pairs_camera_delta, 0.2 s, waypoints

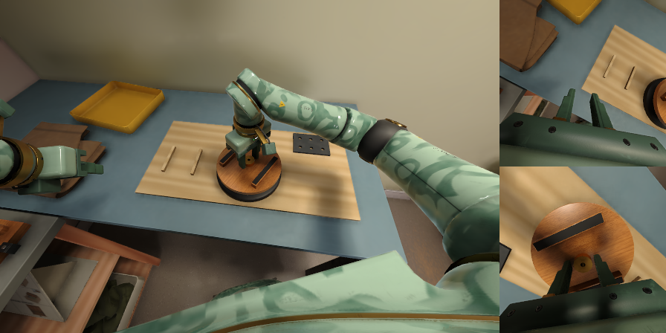R -3 -21 525, -1 57 82, -74 56 -39, 41. L -349 9 390, -7 10 99, 99 -12 8, 29. Camera 501, 0 -57 -82

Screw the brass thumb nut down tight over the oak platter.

R: position x=+1 y=+1 z=+1 rotation rx=+0.0 ry=-10.0 rz=-14.4 | L: position x=+0 y=+0 z=+0
